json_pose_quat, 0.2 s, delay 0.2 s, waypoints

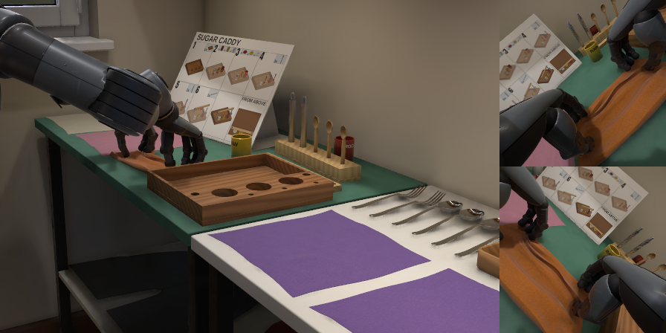R 515 -77 816, 0 1 -100, 94 33 1, 25, tips 17 27 122, 25 67 124, 6 70 124, -14 66 121. L 474 94 817, 0 0 -100, -100 2 0, 39, tips 17 -23 123, 26 -78 125, 6 -79 124, -15 -74 121. Base. Camera -118 -1432 1264, 50 82 -29, 86 -51 2
{"right": {"position": [0.515, -0.077, 0.816], "rotation": [0.001, -0.578, -0.816, -0.004], "gripper": 0.025, "thumb": [0.017, 0.027, 0.122], "index": [0.025, 0.067, 0.124], "middle": [0.006, 0.070, 0.124], "ring": [-0.014, 0.066, 0.121]}, "left": {"position": [0.474, 0.094, 0.817], "rotation": [0.000, -0.700, 0.714, -0.002], "gripper": 0.039, "thumb": [0.017, -0.023, 0.123], "index": [0.026, -0.078, 0.125], "middle": [0.006, -0.079, 0.124], "ring": [-0.015, -0.074, 0.121]}, "base": [0.000, 0.000, 0.000]}

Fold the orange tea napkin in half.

{"right": {"position": [0.517, -0.078, 0.818], "rotation": [0.000, -0.578, -0.816, -0.004], "gripper": 0.027, "thumb": [0.017, 0.024, 0.123], "index": [0.025, 0.067, 0.125], "middle": [0.006, 0.069, 0.125], "ring": [-0.015, 0.065, 0.121]}, "left": {"position": [0.472, 0.095, 0.817], "rotation": [0.001, -0.701, 0.713, 0.003], "gripper": 0.038, "thumb": [0.017, -0.022, 0.123], "index": [0.026, -0.076, 0.124], "middle": [0.006, -0.078, 0.124], "ring": [-0.015, -0.072, 0.121]}}
